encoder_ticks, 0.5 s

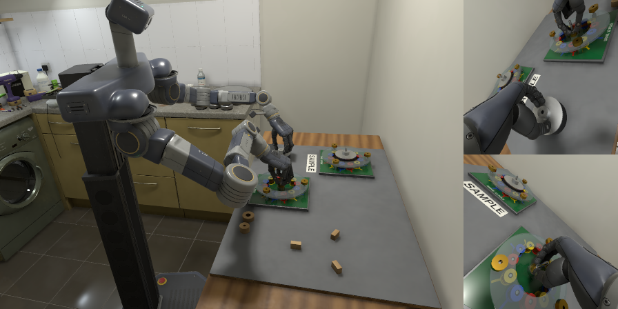R joints 13 64 -89 93 24 -91 88, 504 3 65, 6 0 -100, 98 -17 6, 7, tips 15 35 124, 24 57 124, 6 57 125, -10 43 56, -22 42 51. L joints 62 68 -85 76 92 -60 -43, 546 279 57, 0 0 -100, -65 76 -1, 38, tips 15 -21 124, 24 -73 125, 6 -73 125, -10 -40 66, -21 -39 59. Torso joints 614. Base. Camera 345 -1016 707, -1 89 -45, 100 -2 -6
2195,2778,1039,3110,2321,1010,3050,7,15,35,124,24,57,124,6,57,125,-10,43,56,-22,42,51,2750,2826,1076,2916,3098,1368,1560,38,15,-21,124,24,-73,125,6,-73,125,-10,-40,66,-21,-39,59,614,0,0,2048

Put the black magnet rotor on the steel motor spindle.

2205,2780,1037,3114,2329,1027,3025,14,15,31,124,24,61,125,6,62,125,-10,43,56,-22,42,51,2750,2826,1076,2915,3098,1368,1560,6,15,-29,124,23,-66,125,6,-66,124,-10,-40,66,-21,-39,59,614,0,0,2048
